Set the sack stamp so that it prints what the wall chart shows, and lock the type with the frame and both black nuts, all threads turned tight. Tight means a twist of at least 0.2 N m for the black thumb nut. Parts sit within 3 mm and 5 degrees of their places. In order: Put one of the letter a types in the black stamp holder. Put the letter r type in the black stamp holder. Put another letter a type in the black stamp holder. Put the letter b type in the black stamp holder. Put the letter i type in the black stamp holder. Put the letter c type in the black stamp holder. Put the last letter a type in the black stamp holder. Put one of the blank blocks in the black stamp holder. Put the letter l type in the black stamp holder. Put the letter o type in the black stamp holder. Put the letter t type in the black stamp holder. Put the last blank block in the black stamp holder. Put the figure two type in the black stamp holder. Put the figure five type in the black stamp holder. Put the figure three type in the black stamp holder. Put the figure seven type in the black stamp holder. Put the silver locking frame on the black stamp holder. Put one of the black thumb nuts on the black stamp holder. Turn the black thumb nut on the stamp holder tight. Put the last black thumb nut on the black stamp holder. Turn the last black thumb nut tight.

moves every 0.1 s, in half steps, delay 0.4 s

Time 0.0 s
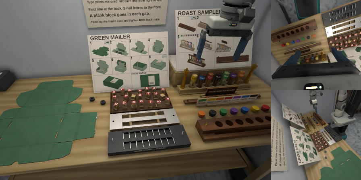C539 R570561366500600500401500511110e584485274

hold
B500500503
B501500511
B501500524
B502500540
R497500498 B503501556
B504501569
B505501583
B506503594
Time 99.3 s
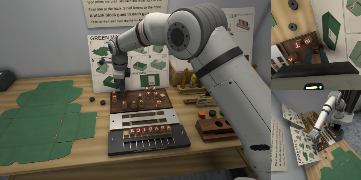C539 R483624399500600500511500599027e530526329

R500500500499500502473
hold
hold
hold
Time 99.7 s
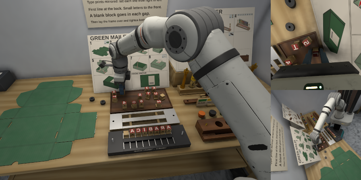C539 R483626399500600500511500599027e530527329

hold
hold
hold
hold
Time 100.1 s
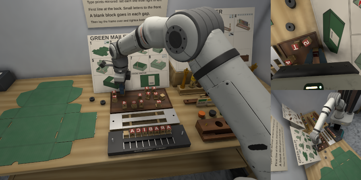C539 R483626399499600499511501599018e530527329

R501484498
R501466498
R501444498
R502432497500496500500
R509444487500478500500
R519466472500456500500
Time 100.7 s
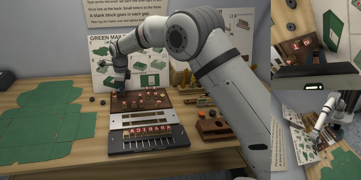C539 R483623399499600500511501599018e531526328

R532488452499428502500
R546496435499404502500
R556498420498390503500
R562500411498386503500
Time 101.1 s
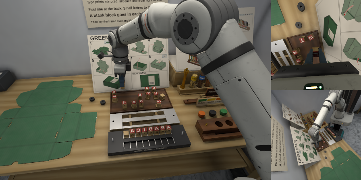C539 R485612396499600500495500600018e534519324

R564500408497384505500
R562500407497384505500
R562500407496384507500
R562500407496384509500
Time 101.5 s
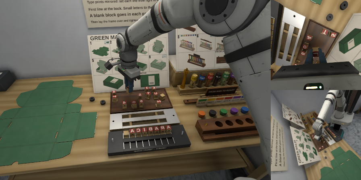C539 R495612381498600498428499569018e541506314

R564500408498384511500
R565500407499384512500
R562500407502384511500
R563498410502384511500
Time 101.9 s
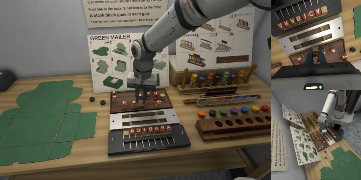C539 R509612361495600494400495492018e551496302

R560500415502386511500
R554500423503390514500
R541502439502408511500
R529506457504432508500
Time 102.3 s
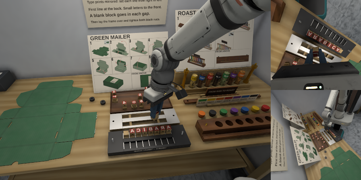C539 R522612342493599491440489421018e560488289

R516520477502460504500
R507534490499482502500
R501534498
R500524500
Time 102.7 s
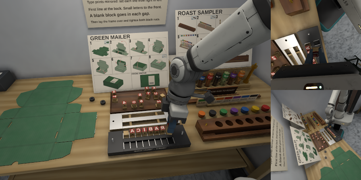C539 R531612329492599489502489401018e566485280

R501510498502500501500
hold
hold
hold
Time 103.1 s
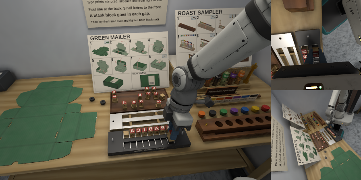C539 R532618327493599488510488401018e564486284

hold
R500502500
R500508500
R502510501
R502508501
R502506501
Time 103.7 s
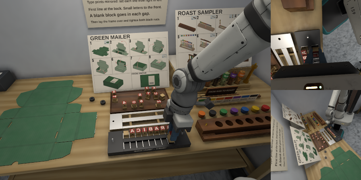C539 R532619327492599488510489401018e564486284

R502506504
R504504505501500498500
R502506504507500497500
R500508500511500495500
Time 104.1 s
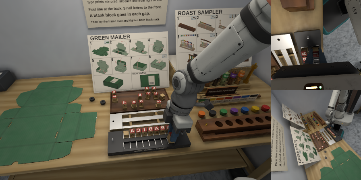C539 R532621327492599488510489401018e563487286

R498510499513500492500
R498510499513500492500
R498510499513500492500
R498506499509500494500
